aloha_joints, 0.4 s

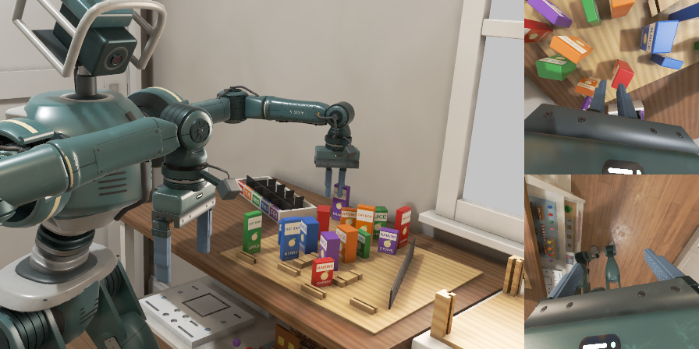R joints 111 54 -91 121 -71 98 -112, 364 -202 243, 0 0 -100, 0 -100 0, 110. L joints 100 87 -98 89 -89 92 -63, 387 544 138, 0 0 -100, -91 -41 0, 20. Torso joints 397. Base. Camera 798 -959 647, -36 88 -29, 92 39 4
[1.739, 1.516, -1.704, 1.561, -1.560, 1.602, -1.102, 0.18, 1.945, 0.946, -1.585, 2.105, -1.234, 1.707, -1.961, 1.00, 0.397, 0.000, 0.000, 0.000]

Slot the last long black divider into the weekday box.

[1.773, 1.228, -1.777, 1.392, -1.504, 1.567, -1.144, 0.18, 1.945, 0.946, -1.584, 2.104, -1.233, 1.707, -1.962, 1.00, 0.397, 0.000, 0.000, 0.000]
